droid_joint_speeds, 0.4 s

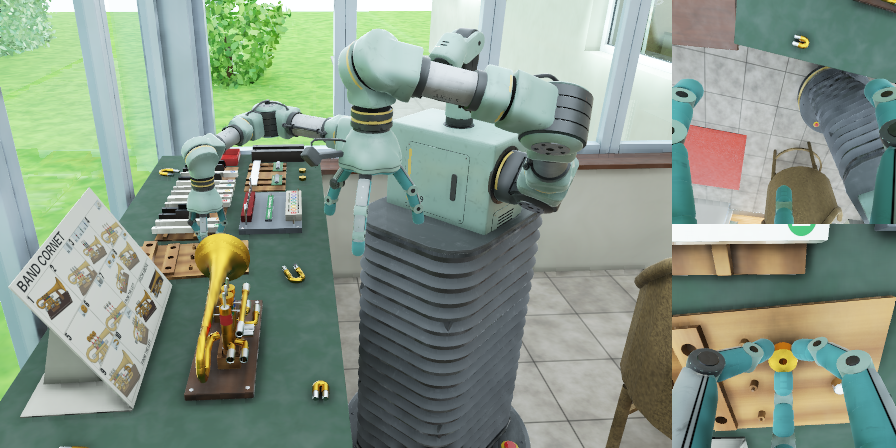R joints 99 88 -105 104 -123 101 59, 361 -534 37, 0 0 -100, -28 96 0, 21, tips 0 -19 146, 15 8 147, -17 9 147. L joints 129 23 -104 72 -104 130 -89, 516 151 361, 0 0 -100, 0 -100 0, 142, tips 0 82 147, 71 -41 147, -71 -41 147. Torso joints 263. Base. Camera 1134 663 735, -66 -62 -43, -69 73 0

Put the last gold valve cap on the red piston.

[0.28, -0.44, 0.09, 0.10, 0.02, 0.43, 0.32, 0.96, 0.000, 0.000, 0.000, 0.000, 0.000, 0.000, 0.000, 0.000, 0.000, -0.01, 0.00, 0.00, 0.01, 0.00, -0.01, 0.01, 0.00, 0.000, 0.000, 0.000, 0.000, 0.000, 0.000, 0.000, 0.000, 0.000, 0.003, 0.000, 0.000, 0.000]
